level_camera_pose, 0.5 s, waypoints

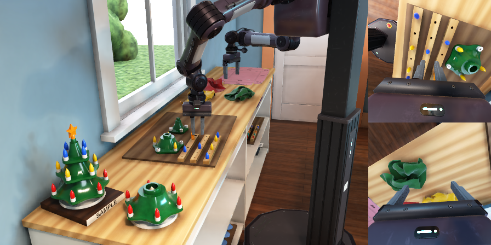R 252 461 1977, 0 100 0, -64 0 -77, 110. L 33 536 1316, 0 100 0, -99 0 11, 24. Base. Camera 626, -1 35 94, 100 4 0
R563615744500600500436500423110 L508634579500600500401500511024 B500500500

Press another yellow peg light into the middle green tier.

L521638571500600500402500520024
